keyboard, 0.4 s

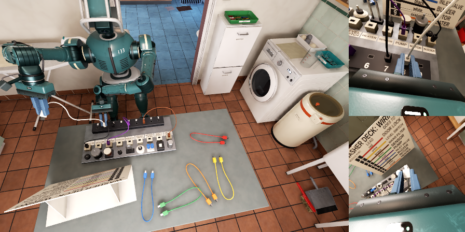R -481 556 383, -8 90 -42, -98 0 19, 17. L -377 895 538, 14 57 -81, -98 0 -17, 13. Base. Camera 968, 5 82 57, 100 -6 0

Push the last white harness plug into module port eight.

R> x17 L> f5 x13
